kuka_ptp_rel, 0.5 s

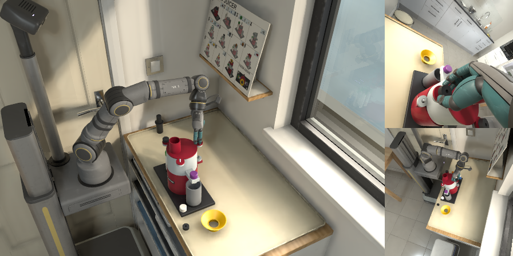R joints 39 27 39 74 -48 103 121, 449 -187 237, 1 0 -100, -56 -83 -1, 19, tips 13 24 104, 19 56 105, 3 57 105. Torso joints 495. Base. Camera -64 -1180 1177, 34 70 -62, 90 -44 0

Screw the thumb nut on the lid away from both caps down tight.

PTP_REL {A1 -0.09, A2 0.19, A3 -0.31, A4 -0.25, A5 0.48, A6 0.14, A7 0.90}
GRIP(4.5)
SET_thumb({thumb_x 0.6, thumb_y -3.2, thumb_z 1.2})
SET_index({index_x 0.1, index_y 4.5, index_z 0.6})
